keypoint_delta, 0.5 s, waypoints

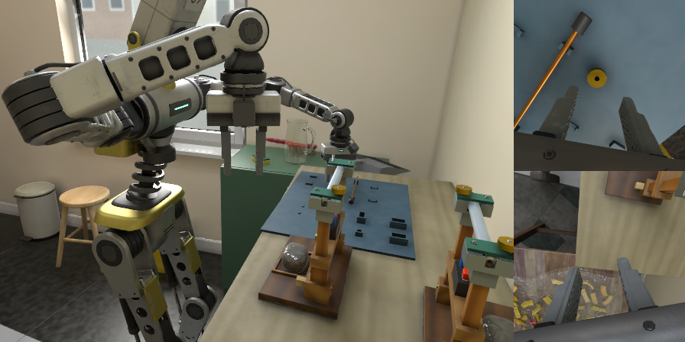R -18 199 565, 1 100 0, 100 -1 6, 41. L 283 451 1176, 0 100 0, -100 0 -9, 47. Base. Camera 532, 1 34 94, 100 -2 0

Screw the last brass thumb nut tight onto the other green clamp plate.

R501500501498500498498500498 L506512498501501494499500507
